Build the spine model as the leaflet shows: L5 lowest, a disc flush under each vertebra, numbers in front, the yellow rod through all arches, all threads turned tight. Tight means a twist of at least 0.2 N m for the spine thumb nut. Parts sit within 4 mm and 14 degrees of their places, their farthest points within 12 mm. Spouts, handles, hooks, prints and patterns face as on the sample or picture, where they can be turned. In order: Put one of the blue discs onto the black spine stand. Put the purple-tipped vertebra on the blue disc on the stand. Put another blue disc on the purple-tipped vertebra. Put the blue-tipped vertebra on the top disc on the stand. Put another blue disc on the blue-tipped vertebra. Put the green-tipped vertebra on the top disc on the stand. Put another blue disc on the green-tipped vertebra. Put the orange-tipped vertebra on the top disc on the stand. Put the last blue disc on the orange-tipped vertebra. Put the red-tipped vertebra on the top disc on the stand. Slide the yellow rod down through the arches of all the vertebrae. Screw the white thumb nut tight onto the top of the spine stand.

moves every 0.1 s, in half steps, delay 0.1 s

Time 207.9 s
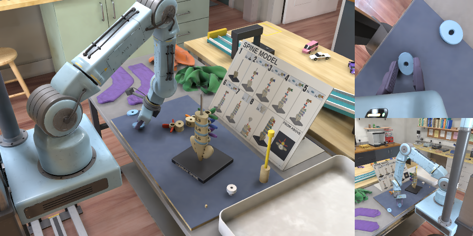C535 R458710542448585506511500599033e483589516

R527422464500446500500
R534420456499434498500
R536420452499430498500
R538422451500428500500
R540424450498428501500
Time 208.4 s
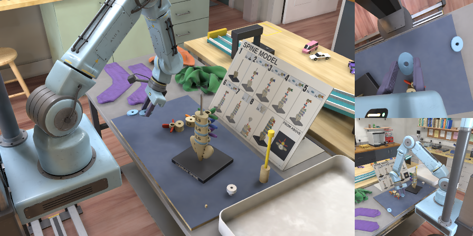C535 R466689531453586479459499591033e472573512

R540422447498428501500
R540422447500430500500
R542420446500428500500
R545420447499428498500
R545422447499428498500
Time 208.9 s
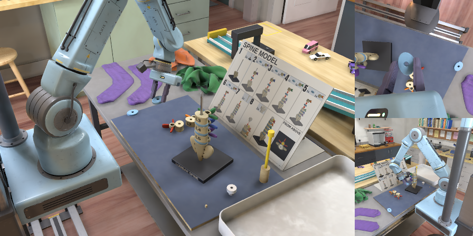C535 R477668517476586455411499546033e463559502

R546422446500428500500
R548424445498428501500
R551426445497430499500
R553430444499430498500
R557438444500430500500
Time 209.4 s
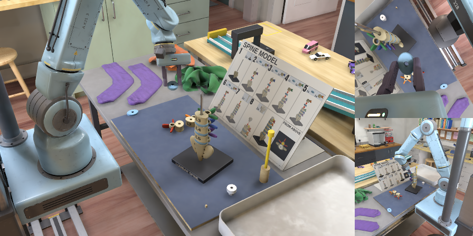C535 R490648503509586449402499481033e451546487

R558456446500434500500
R556476449499444498500
R547490457499456498500
R536498466500468500500
R520502483500482500500
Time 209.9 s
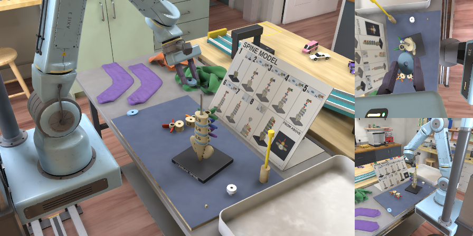C535 R504639489533586460425499434033e442539473

hold
R500500500
R500500500
hold
hold
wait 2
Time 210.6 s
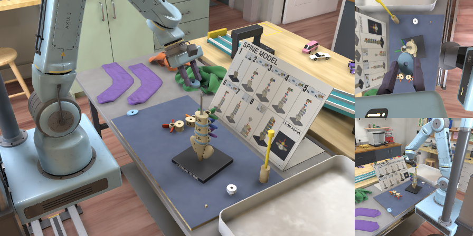C535 R506640488535586462428499431033e441539472

R515502486500498500500
R529504471500494500500
R531510467500494500500
R524512474500496500500
R513514487
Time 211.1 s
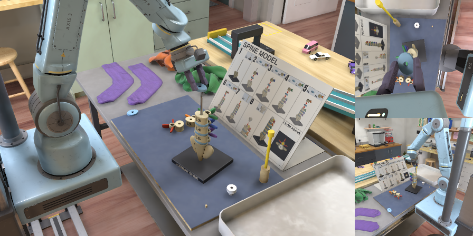C535 R511641483536586463430499428033e443539471

R504520495
R500536500
R500554500
R501574502
R500580500
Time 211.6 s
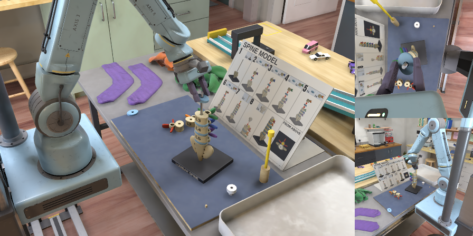C535 R512651482536586464431499428033e450542474

R500562500
R500536500
R498516501
hold
R500502500
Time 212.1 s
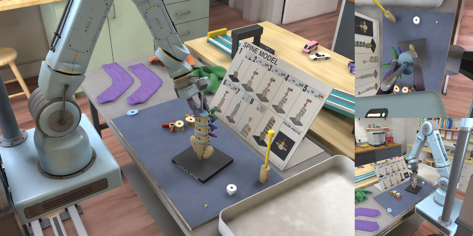C535 R512663482536586464431499428033e459548480

hold
R500502500500498500520
hold
hold
hold
hold
